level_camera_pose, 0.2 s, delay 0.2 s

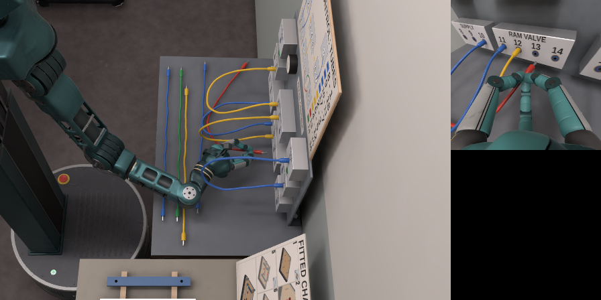R 163 1534 768, 84 33 44, 23 52 -82, 0, tips 0 -9 153, 2 1 150, -8 4 154. Base. Camera 2428, 5 89 45, 100 -6 0
R541884442584533544523552418000t500500500i500500500m500500500 B500500500

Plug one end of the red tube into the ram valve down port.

R541882443583528548528554421010t500517490i484491489m521488484
